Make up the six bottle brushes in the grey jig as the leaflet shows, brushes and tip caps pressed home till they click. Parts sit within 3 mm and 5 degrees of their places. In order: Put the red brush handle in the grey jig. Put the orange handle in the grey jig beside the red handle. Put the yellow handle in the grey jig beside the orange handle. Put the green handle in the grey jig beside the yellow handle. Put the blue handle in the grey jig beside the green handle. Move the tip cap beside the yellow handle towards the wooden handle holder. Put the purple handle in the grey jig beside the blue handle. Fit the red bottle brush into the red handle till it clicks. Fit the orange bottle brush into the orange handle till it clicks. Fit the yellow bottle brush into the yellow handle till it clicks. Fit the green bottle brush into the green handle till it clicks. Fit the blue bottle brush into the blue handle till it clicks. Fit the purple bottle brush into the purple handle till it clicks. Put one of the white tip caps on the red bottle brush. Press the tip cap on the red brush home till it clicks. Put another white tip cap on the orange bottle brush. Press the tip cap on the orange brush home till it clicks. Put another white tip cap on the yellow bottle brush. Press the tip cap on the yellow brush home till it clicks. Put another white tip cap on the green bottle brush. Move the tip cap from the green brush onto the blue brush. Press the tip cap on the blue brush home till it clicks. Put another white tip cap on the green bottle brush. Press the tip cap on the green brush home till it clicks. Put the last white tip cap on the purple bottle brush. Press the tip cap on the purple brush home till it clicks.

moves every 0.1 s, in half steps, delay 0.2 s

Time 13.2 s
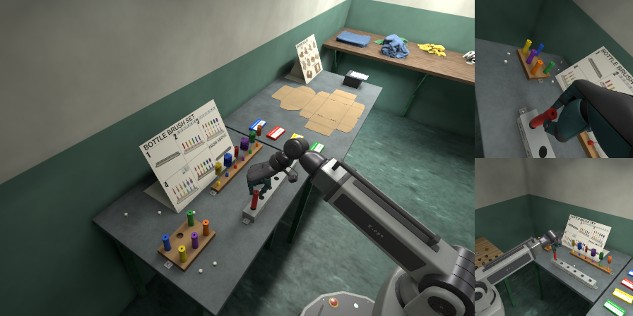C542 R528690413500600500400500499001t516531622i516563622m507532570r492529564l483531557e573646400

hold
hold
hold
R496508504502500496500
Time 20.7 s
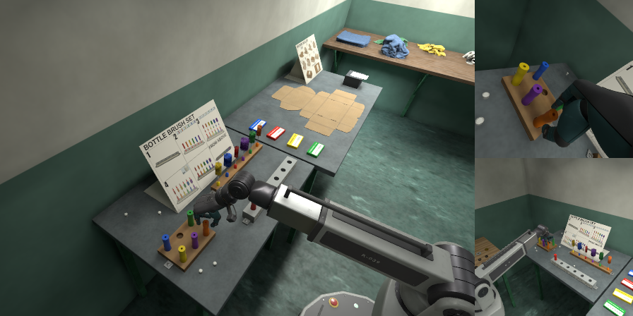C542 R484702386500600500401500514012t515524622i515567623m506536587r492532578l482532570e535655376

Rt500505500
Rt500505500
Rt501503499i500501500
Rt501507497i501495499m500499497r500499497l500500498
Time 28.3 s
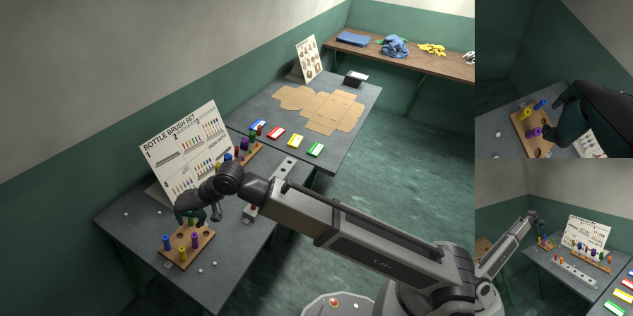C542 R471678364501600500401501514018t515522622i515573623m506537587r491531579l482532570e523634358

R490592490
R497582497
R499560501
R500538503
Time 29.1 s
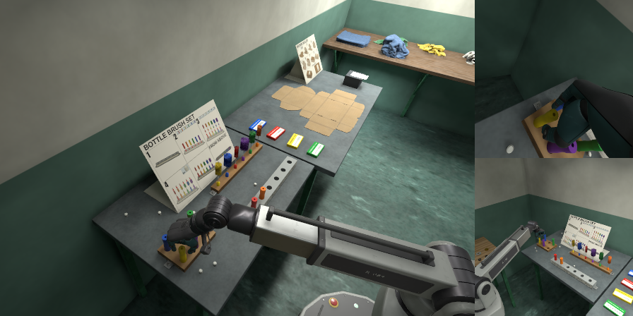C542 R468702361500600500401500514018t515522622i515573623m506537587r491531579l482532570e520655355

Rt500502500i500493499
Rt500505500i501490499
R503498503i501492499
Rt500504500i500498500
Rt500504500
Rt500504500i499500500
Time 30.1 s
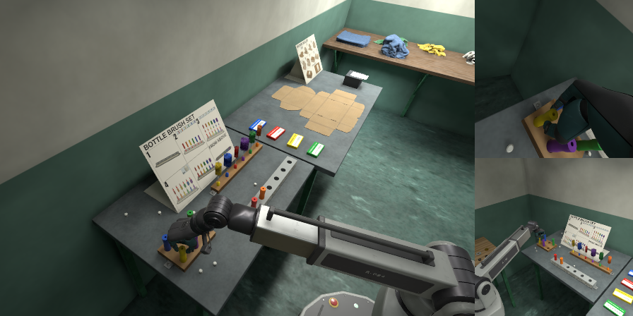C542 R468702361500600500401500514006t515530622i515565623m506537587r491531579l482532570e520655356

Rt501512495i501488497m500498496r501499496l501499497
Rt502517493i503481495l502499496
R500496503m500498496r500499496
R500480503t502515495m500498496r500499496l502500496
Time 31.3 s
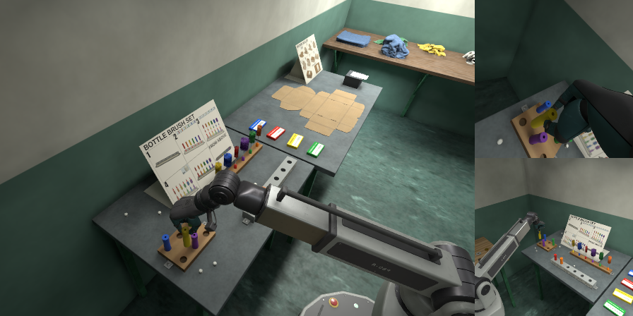C542 R474676367500600500402499518001t515531622i516562622m507532575r492528568l484530559e527632361

R571492576500508500500m500500497r500500497l500501499
R571498576500508500500
R571500576501508499500m500501498r500500497
R571502579501508499500
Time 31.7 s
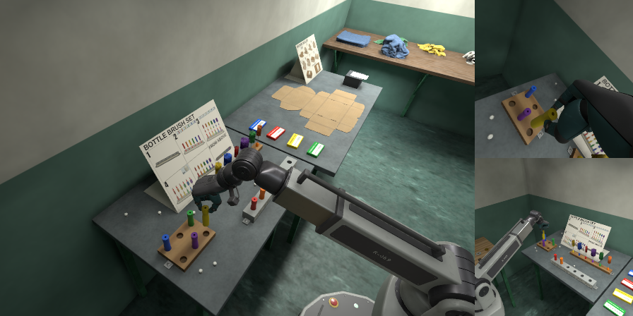C542 R489672383499600500403499523000t515531622i516562622m507532572r492528566l483531557e542630373

R570502577500508497500t502516494i502488497
R571500576500508497500t501514495i501490497
R571500576500508500500t502516494i502488497
R570500574500508500500t501517494i502485496
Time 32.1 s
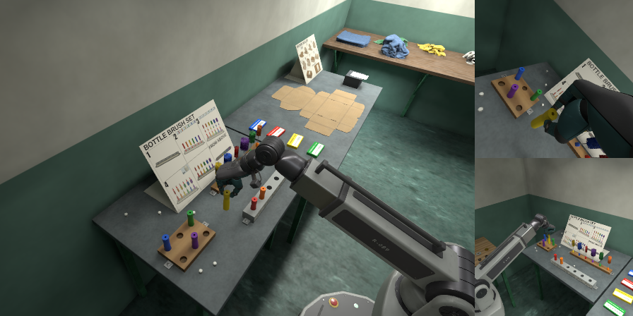C542 R506672399500600500404500529001t515531622i516562622m507532570r492528564l483531556e555631385

R570500574501506499500t501514495i502486496
R570500577501506499500t501512496i502487497
R571502576500508497500t501513495i502485496
R571506576500508497500t502515495i503483496
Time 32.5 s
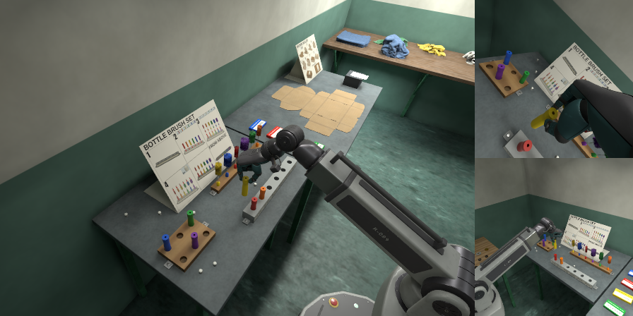C542 R522672416499600500406499534000t515532621i516563622m507532570r492528564l483531556e569631396

R570512574501506499500
R563528570501506499500t502516494
R556546563500506500500i502485496
R541558544500504500500
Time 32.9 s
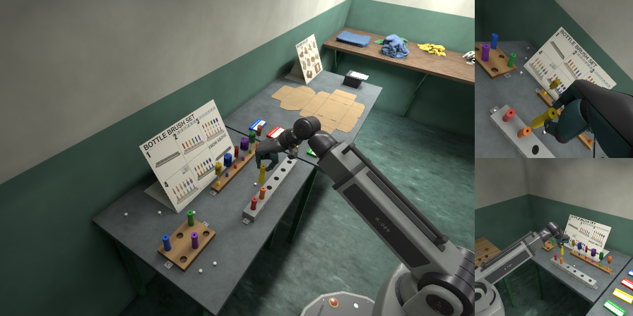C542 R538674432500600500408500539001t515531622i517562622m507532570r492528564l483531556e581634408

R523562525501504499500
R509552513
R503536506501502499500
R500518500
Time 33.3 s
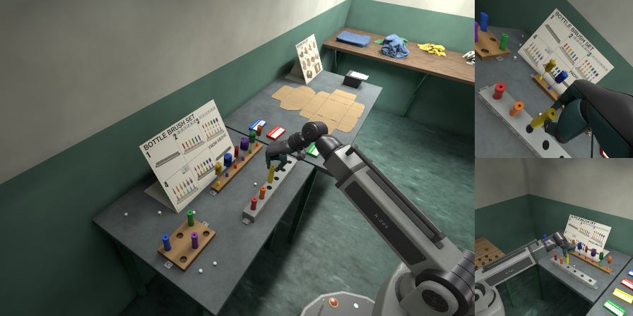C542 R546687440500600500409500542001t515531622i516562622m507532570r492528564l483531556e587644413

Rt502513496i501491498
R499500501t501508497i500496499
Rr500501499
R499502501t501508498m500500501l500500502
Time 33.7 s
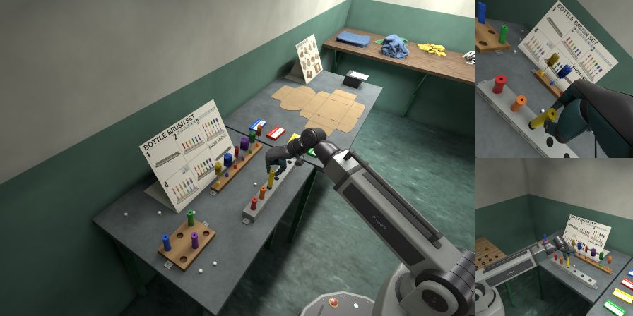C542 R546690441500600500409500542001t515531622i516562622m507532570r492528564l483531556e587646412

R499508501499500499500
R499514501
R499518501
R499522501
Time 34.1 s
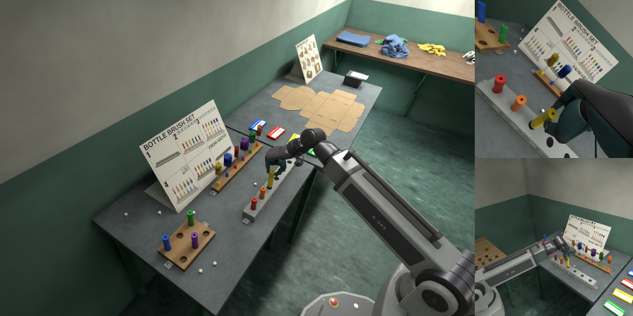C542 R546692441500600500409501542002t516531622i516563622m507532571r492529564l483531557e586647413

R499534501
R499540501
R500532500
R500520500
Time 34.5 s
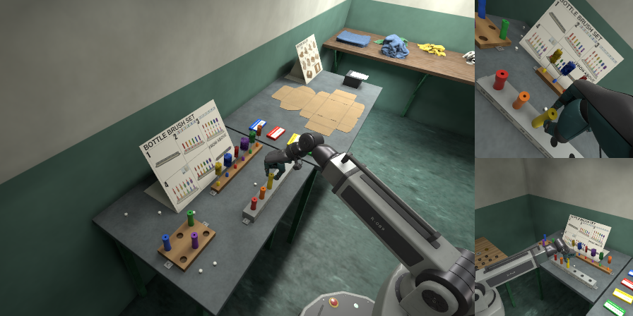C542 R546698441501600500409501542002t516531622i516563622m507532571r492529564l483531557e586653413

R500510503r499500499
Rl501500501
hold
hold
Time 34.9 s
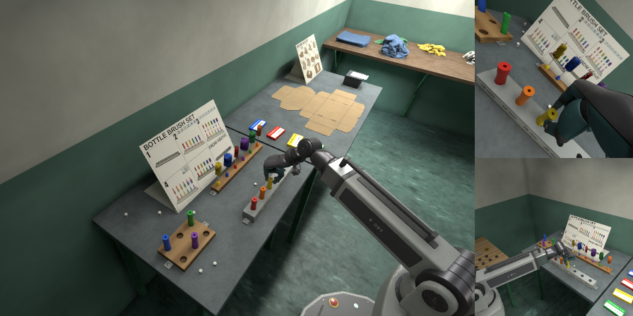C542 R546702441500600500409501542002t516531622i516563622m507532571r492529564l483531557e586655413

Rt500504499i500497500
R500500500t500500499i500499500r500500499l499500500
Rt500499500i500501500r500500499l499500500
R499500501r500500499l501500500
Rt500499500i500501500r500500501l501500500
Ri499502500r500500501
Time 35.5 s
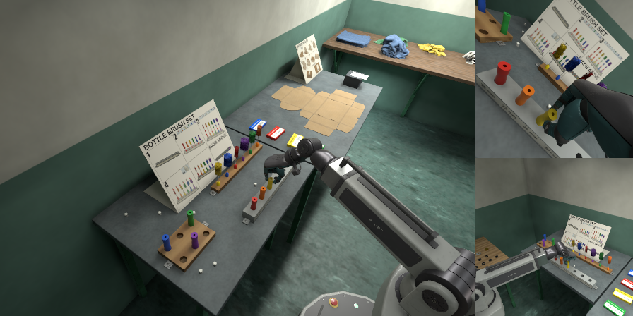C542 R546702441500600500409501542004t515529622i516564622m507532571r492529564l482531557e586655412

Rt500495500i499506501m500500501l500500501
Rt500493500i499509501m500501508r500500503l500500505
Rt500494500i500507500m500501506l501499507
Rm500500508r499501509l500500506
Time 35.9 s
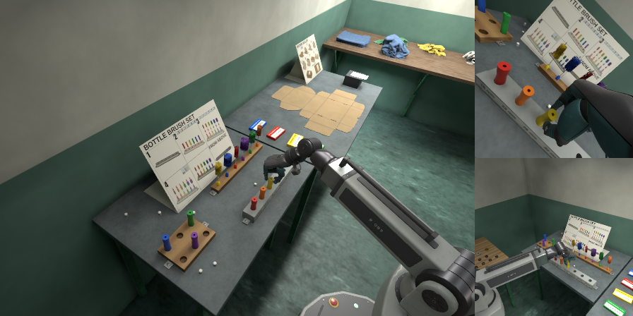C542 R546701441501600500409501542011t515525622i515569623m507533573r492529566l482531558e586655412

Rt500499500m500500506l500500506
Rm500501506r499502506l500502508
R499488501m500501503r500501503
R499468501m500501503r500501503l500502504
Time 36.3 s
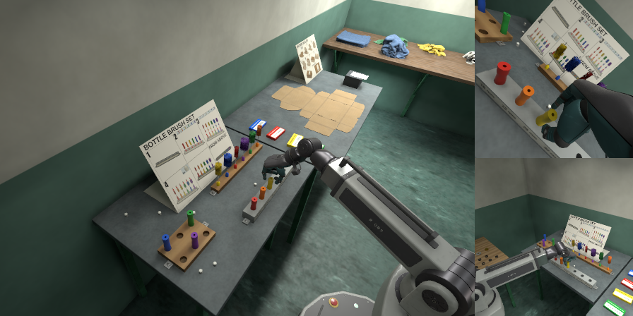C542 R546701441501600500409501542016t515522622i515573623m507533582r491530575l482531566e586655412

R489446494m500501502
R471428484
R450426470m499501501l500500501
R431440458m499501501
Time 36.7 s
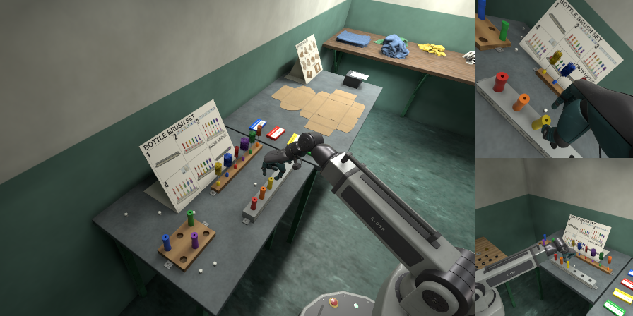C542 R543690439501600500409501542017t515522622i515573623m507534585r491531578l482533570e584645411

R417456452m500502501
R411468446500500500500m500502501
R410474445m500501501
R408478446
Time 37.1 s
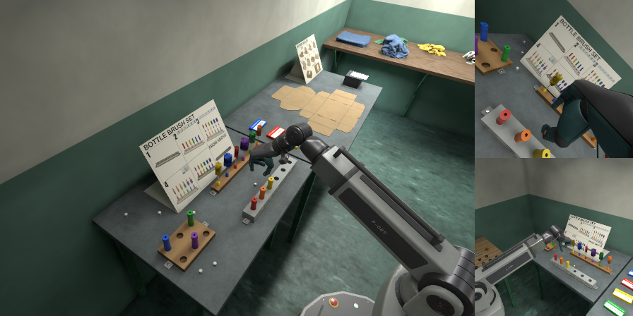C542 R526679428501600500409501542018t515522622i515573623m506536586r491531578l482532570e569636403

R410478448
R411476446
R408474446
R410474448
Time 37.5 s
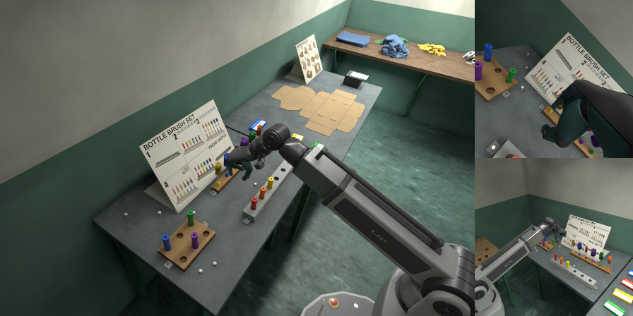C542 R505674416501600500409501542018t515522622i515573623m506536587r491531578l482532570e551631394

R410480448
R407488448
R414512452500500503500
R425546458
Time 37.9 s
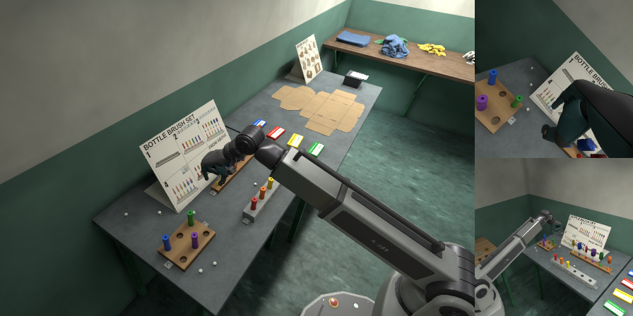C542 R484669404501600500409501542018t515522622i515573623m506536587r491531578l482532570e532627385

R444574467
R465594481
R480598491
R493592496
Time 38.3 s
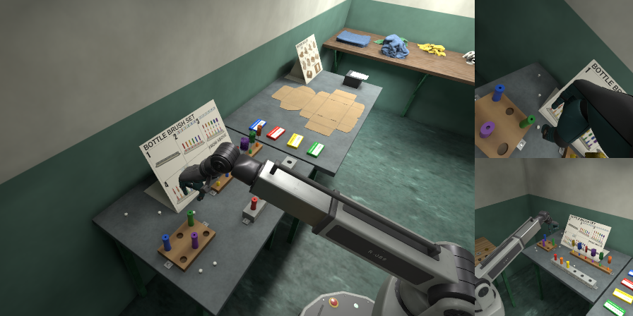C542 R471684396501600500409501542018t515522622i515573623m506536587r491531578l482532570e520639379

R500574500
R501552501
R503530503
R500510503
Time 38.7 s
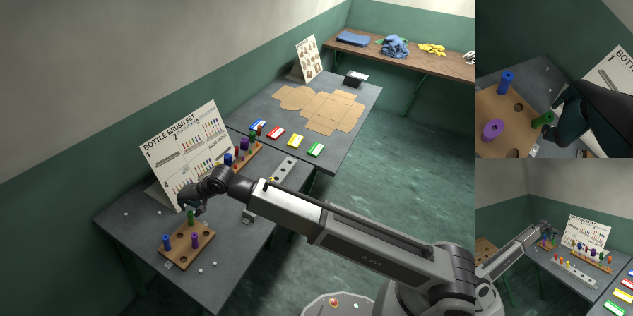C542 R470701395500600500409500542018t515522622i515573623m506536587r491531578l482532570e520654378

R500502503
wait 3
Rt500502500
Rt500505500i500497500
Rt500505500
Rt500505500
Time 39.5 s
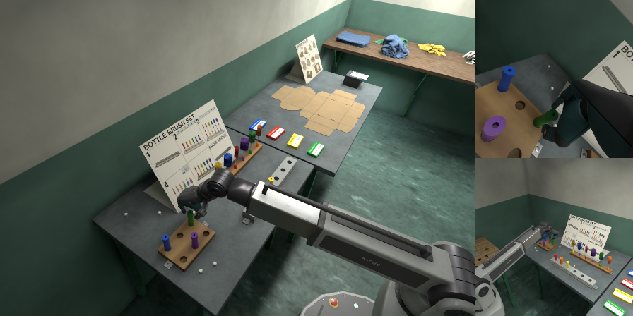C542 R470702395500600500409500542016t515523622i515572623m506536587r491531578l482532570e520655378

Rt500504500i500498500
Rt500504500i500498500
Rt500504500
Rt500504500i500498500
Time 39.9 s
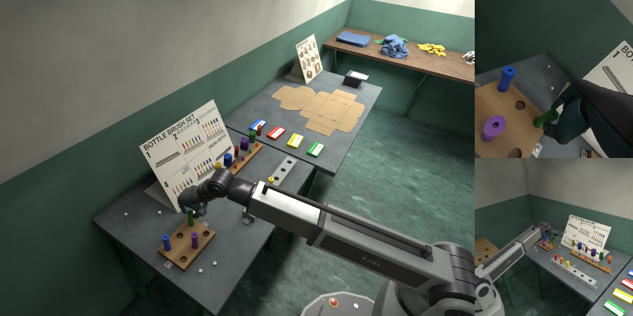C542 R470702395500600500409500542009t515529622i515569623m506536587r491531578l482532570e520655378

Rt500504500i500498500
Rt500504500i500498500
Rt500504500i500497500
Rt500503499
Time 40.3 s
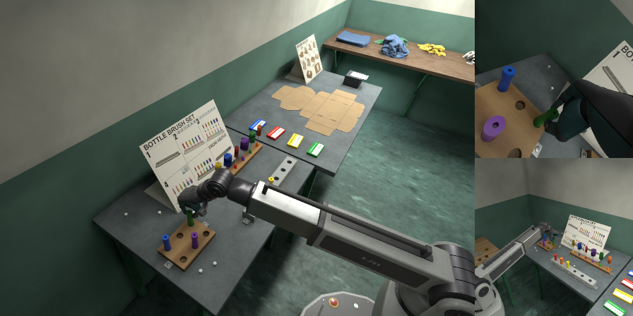C542 R470702395500600500409500542004t515533622i515568623m506536587r491531578l482532570e520655378

R501500501t501509496i501490498m500499497r500499497l501500498
Rt501515493i502484496m500498496r500499496l502499496
R500496503t502517493i503483496m500498496r500499496
R500476503m500498496r500499496l502499496
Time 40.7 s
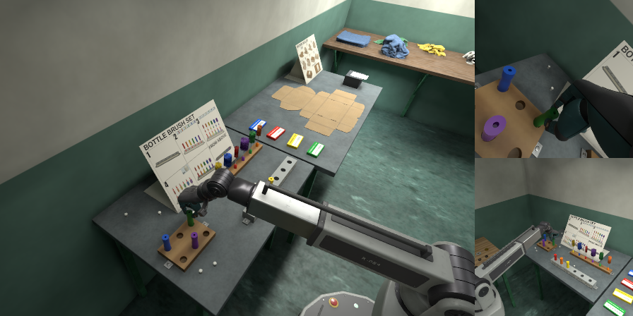C542 R470702395500600500409500542001t516534622i515566623m506536584r491531576l482532568e520655378

R503454503m500498496r500499496l501499496
R508426506m500499496r500499496
R519408515500502500500i501483496m501499496r500499496l501499496
R537412531500504500500m501499496r500499496l501500496
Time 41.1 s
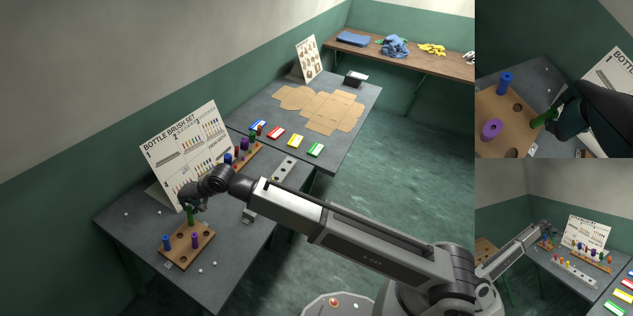C542 R471692396500600500409500542000t516535621i517566623m506533580r492529572l483530563e521646378

R559428546500504500500m500499496r500499496
R576456558500504500500m500499496r500499496l500500498
R586480565499504499500m500499496r500500496l500500498
R588494568499504499500
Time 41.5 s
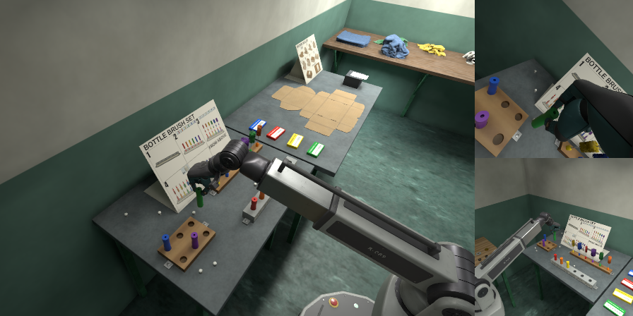C542 R483676405499600501411499545000t516535621i515565623m507532575r492528568l484530559e532633385

R590500569500504500500m500500497r500500497l500501499
R590504566500504500500
R589504565500504497500m500501498r500500497
R590502566500506497500
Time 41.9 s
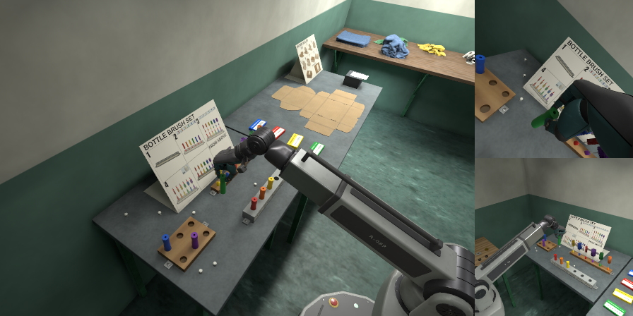C542 R503676419499600500412499548000t516535621i515565623m507532572r492528566l483531557e549633396

R590500566
R590500566500504500500
R590498564501504499500
R590496564501504499500
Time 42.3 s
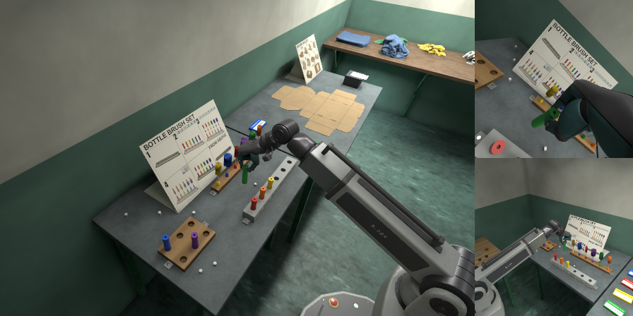C542 R524676434499600500414499551000t516535621i515565623m507533571r492528565l483531557e567634406

R590498564499506499500
R590510561
R585526558501504499500
R565546543
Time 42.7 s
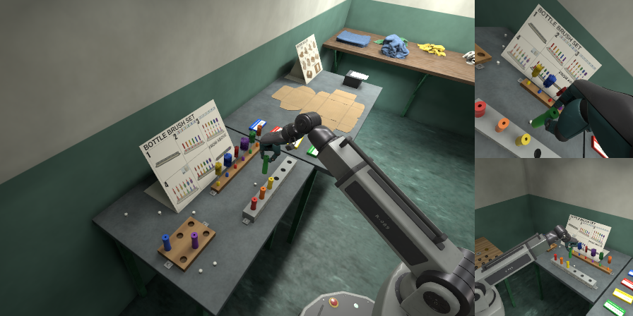C542 R544677447499600499415500553000t516535621i515565623m507533571r492528565l483531557e584634417

R543560528500502497500
R521554516
R507540507501502499500
R501520501
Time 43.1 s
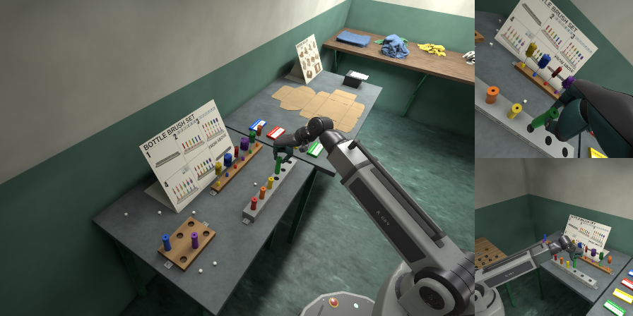C542 R555688454500600499416500555000t516535621i515565623m507533571r492528565l483531557e592643421

R500506500
hold
hold
R497508500500500503500
R499518499501500504500
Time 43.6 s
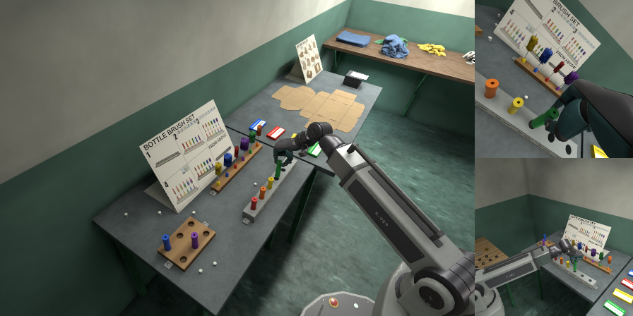C542 R555690454500600500417500555000t516535621i515565623m507533571r492528565l483531557e593646421

R501522499501500504500
R500526500t501516494m500500499r500501498
R499534501
R499540501
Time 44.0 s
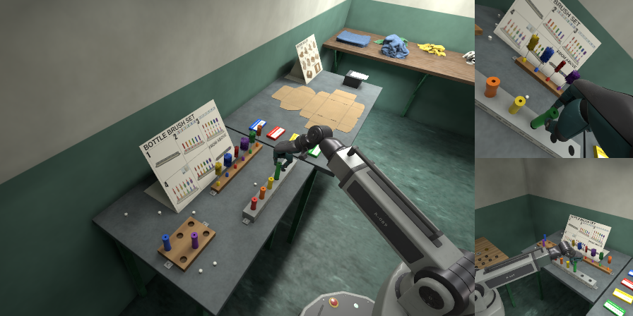C542 R555694454497600501417497555000t516535621i515565623m507533571r492528565l483531557e594650420

R500532500
R500520500
R499510501
hold
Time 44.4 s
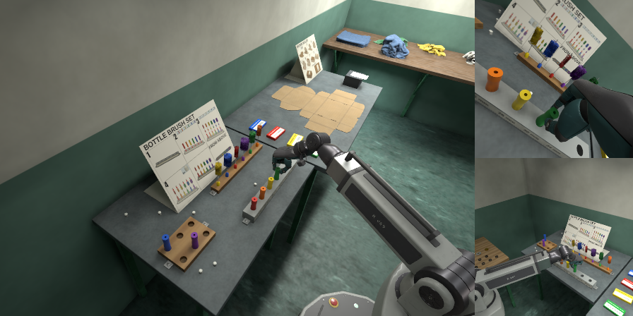C542 R555701454497600501417497555000t515535622i515565623m507533570r492529564l483531557e594656420

hold
R499500501
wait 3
Rt501510497i502490498r500500499
R499502501t500502500i500498500r500500499l501500500
Rt500499500i500501500r499500500l499500500
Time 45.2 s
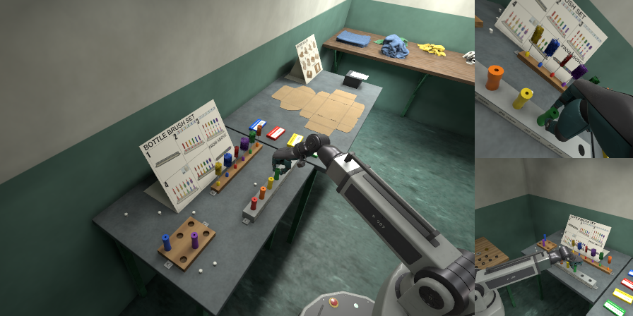C542 R555702454497600501417497555000t515534622i515565623m507533570r492529564l483531557e594656420

R500502500r499500500l499500500
Rt500499499i500501500r499500500l500500501
Ri500501500r501500500l501500500
Rt500496500i500504500r501500500
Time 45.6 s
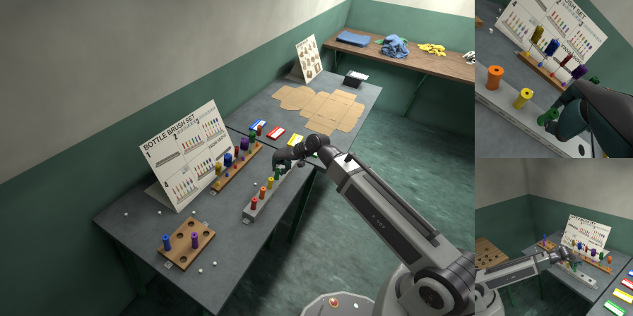C542 R555702454497600501417497555002t515532622i515567623m507533570r492529564l482531556e594656420

Rt500489500i500508500m500502505r500500504l501500505
Rt500490500i500507500m500501510r500499506l500500509
Rt500493500i500504500m500500510r499501509l500499508
Ri499500500m499502509l500501508
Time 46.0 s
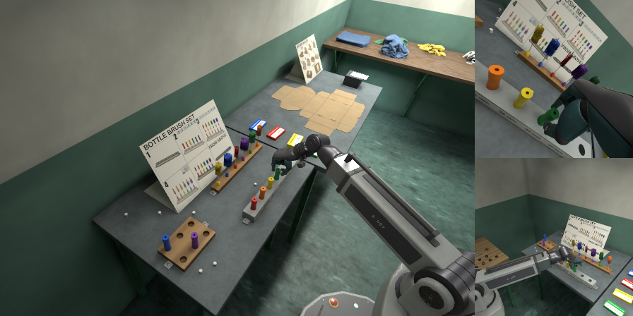C542 R555702454497600501417497555015t515524622i515573623m507534574r492529568l483531560e594656420

Ri500499500r499501504
R499492501m499503505r500501503l500502505
R499472501i500499500r500501503l500501502
R492452494l500501502
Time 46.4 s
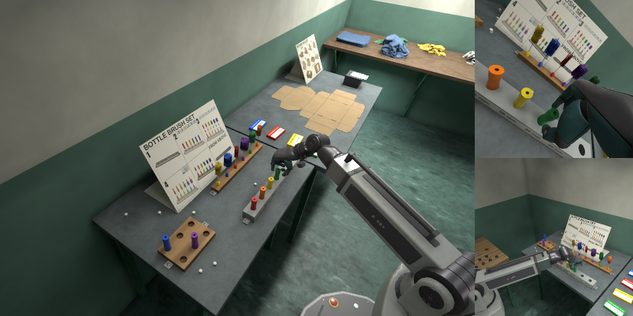C542 R555701454497600501417497555018t515522622i515574623m506536583r492530575l482531567e594655420

R472436479m500500502r500501501l500501502
R452434463
R434450447
R420466435499500499500l500500501
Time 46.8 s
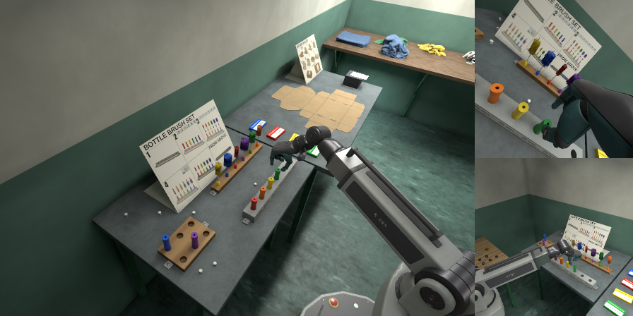C542 R550688449497600501417497555018t515522622i515573623m506536586r492531578l482532570e589645416

R416480431
R414486432
R414488432
R413488431
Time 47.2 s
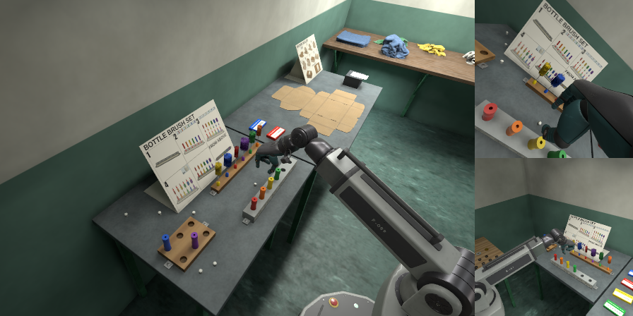C542 R531683434499600501417498556018t515522622i515573623m506536587r492531578l482532570e574640404

R416488431
R414486429
R416486431
R414488432
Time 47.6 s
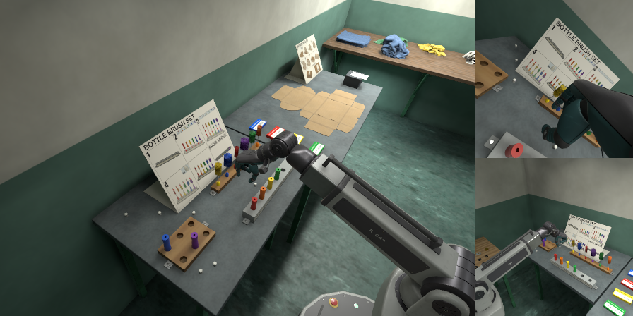C542 R512680418499600501417498556018t515522622i515573623m506536587r492531578l482532570e558637392

R416488434500500500500
R417488432
R416488431
R414488432
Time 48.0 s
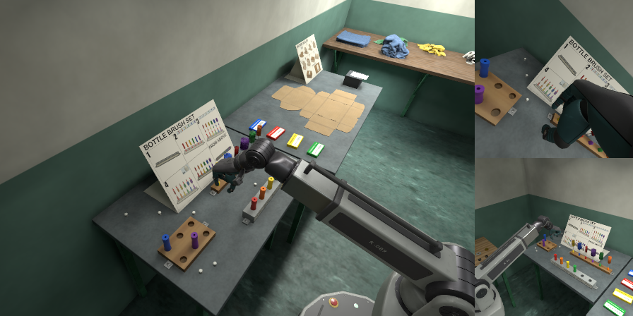C542 R493677403499600501417499556018t515522622i515573623m506536587r492531578l482532570e540634380

R416488434497500500500
R416486431
R417486432
R419496434
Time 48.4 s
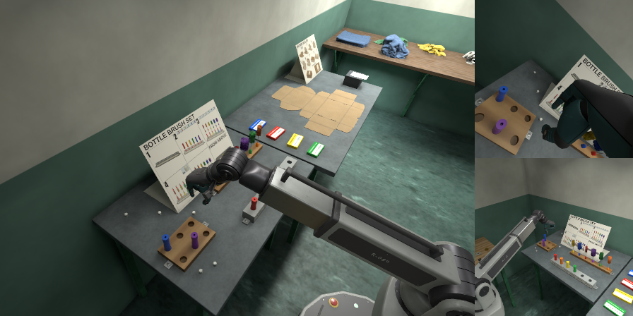C542 R474674387500600500417500556018t515522622i515573623m506536587r492531578l482532570e522631367

R424516440500498500500
R438544451
R457576466
R477592481
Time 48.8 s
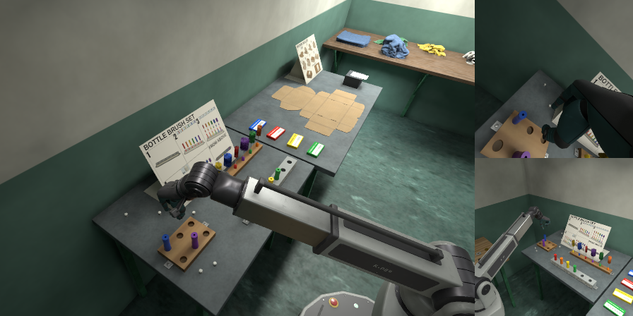C542 R457678373500600501417500555018t515522622i515573623m506536587r492531578l482532570e506634356

R489592491
R496578498
R499556501
R500534503
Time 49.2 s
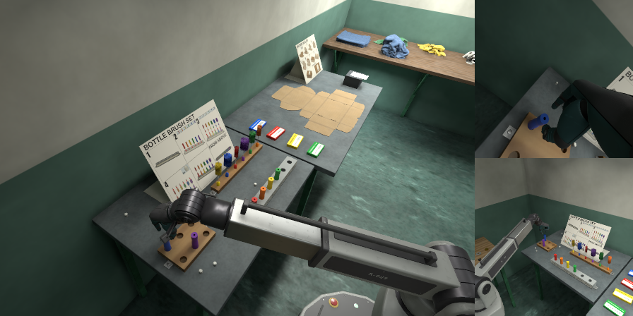C542 R453697370500600500417500555018t515522622i515573623m506536587r492531578l482532570e503650354

R503514503
hold
hold
hold
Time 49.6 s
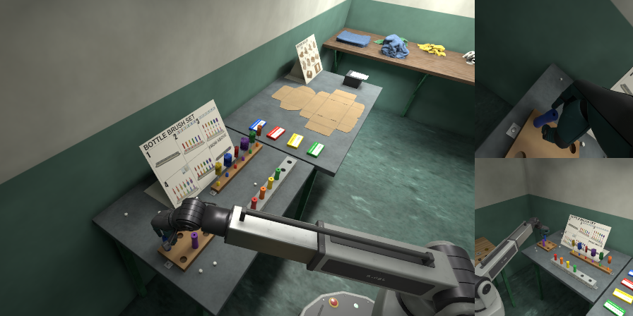C542 R454702370500600500417500555018t515522622i515573623m506536587r492531578l482532570e504654354

hold
hold
hold
R501498504
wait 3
Rt500502501i500495500
R500502500t500504500i500493499
Rt500504500i500493499
